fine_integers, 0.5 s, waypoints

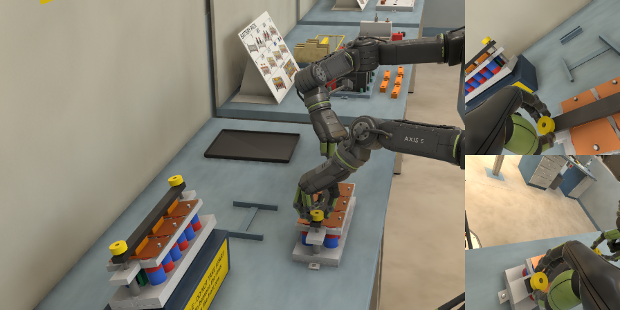R 433 114 123, 0 -1 -100, -53 85 -1, 21, tips 11 28 124, 24 64 125, 6 65 125, -10 40 63, -21 39 57. L 475 382 122, -1 1 -100, -100 -4 1, 21, tips 17 -29 124, 24 -66 126, 5 -64 125, -10 -40 63, -21 -39 57. Base. Camera 460 1640 822, 14 -90 -40, -99 -14 -4
43340,11404,12325,8691,-30188,88,2098,1125,2848,12372,2391,6443,12498,577,6450,12462,-951,3989,6316,-2087,3896,5702,47502,38201,12217,22672,-21702,-165,2137,1738,-2855,12382,2446,-6566,12607,538,-6418,12503,-968,-3993,6344,-2092,-3896,5713,0,0,0

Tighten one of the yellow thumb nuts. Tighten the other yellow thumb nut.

43339,11487,12402,-2925,-31282,66,599,1971,4724,11789,2259,5466,12219,542,5543,12175,-942,3980,5829,-2057,3902,5319,47490,38145,12258,13060,-28551,-41,637,1413,-4570,11879,2215,-5093,12109,591,-5655,12138,-956,-3984,5796,-2054,-3901,5288,-7,15,-1
